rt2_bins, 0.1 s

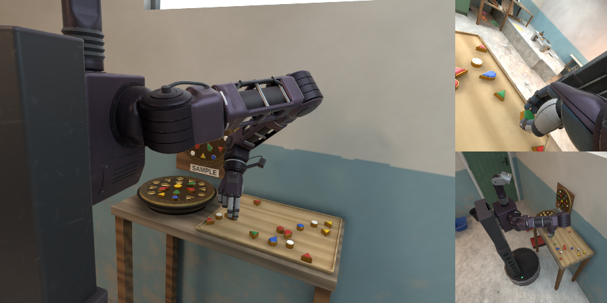R 340 -213 57, 0 0 -100, -98 -19 0, 17, tips 13 25 104, 20 54 105, 5 55 105, -8 33 50, -18 33 45. Base. Camera -351 -411 422, 92 31 -25, 33 -94 7

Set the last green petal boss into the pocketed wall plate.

0 131 135 131 128 128 106 250 128 130 127 128 127 128 128 127 128 128 128 128 128 128 128 128 128 128
